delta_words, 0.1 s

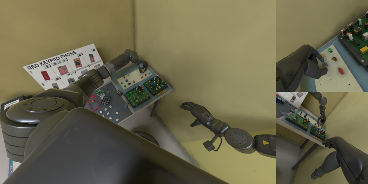R 278 519 166, -12 95 27, -37 -30 88, 96, tips 15 -12 123, 21 106 124, 4 106 125, -13 107 122, -28 104 102. L 41 592 591, 0 100 0, -82 0 -57, 11, tips 15 -29 124, 15 -65 125, 6 -44 74, -10 -40 66, -22 -39 59. Base. Head 26 57. Camera 1424, 0 85 53, 100 1 0

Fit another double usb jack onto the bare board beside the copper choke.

R right 0 L down 4 tipaway 0 close 6t500496500i500505500m500500500r500500500l500500500 B500500500
